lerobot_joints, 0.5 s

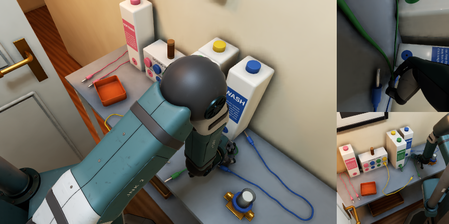R joints -23 53 124 -54 -61, 560 190 11, 69 -28 -67, 38 93 0, 0, tips 18 36 106, 19 51 108, 7 45 63. Torso joints 705. Base. Camera 234 -94 760, 16 58 -80, 96 -27 -1
{"j1.pos": -23.2, "j2.pos": 53.0, "j3.pos": 123.5, "j4.pos": -54.3, "j5.pos": -61.4, "grip.pos": 0, "thumb_x.pos": 18.0, "thumb_y.pos": 35.7, "thumb_z.pos": 106.1, "index_x.pos": 19.2, "index_y.pos": 50.7, "index_z.pos": 108.1, "middle_x.pos": 6.8, "middle_y.pos": 44.8, "middle_z.pos": 62.7, "t1.pos": 705.4, "forward.pos": 0.0, "left.pos": 0.0, "turn_left.pos": 0.0}

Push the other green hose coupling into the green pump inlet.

{"j1.pos": -23.2, "j2.pos": 52.9, "j3.pos": 123.5, "j4.pos": -54.3, "j5.pos": -61.4, "grip.pos": 18, "thumb_x.pos": 17.0, "thumb_y.pos": 22.1, "thumb_z.pos": 106.5, "index_x.pos": 18.9, "index_y.pos": 71.3, "index_z.pos": 107.3, "middle_x.pos": 5.8, "middle_y.pos": 44.6, "middle_z.pos": 71.2, "t1.pos": 705.4, "forward.pos": 0.1, "left.pos": 0.0, "turn_left.pos": 0.0}
